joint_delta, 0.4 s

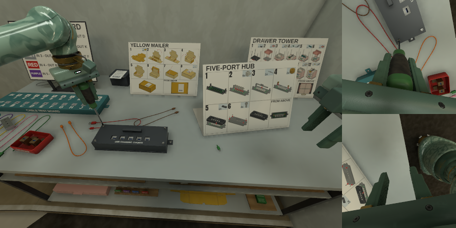R joints 114 72 -77 124 -125 140 92, 377 -322 232, 0 0 -100, -100 0 0, 38. L joints 114 51 -92 89 141 -123 -48, 538 312 195, 0 0 -100, -78 62 0, 29. Torso joints 276. Base. Camera 175 4 467, 74 4 -68, 5 -100 0

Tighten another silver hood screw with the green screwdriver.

L574489390493505574969490 B500500500
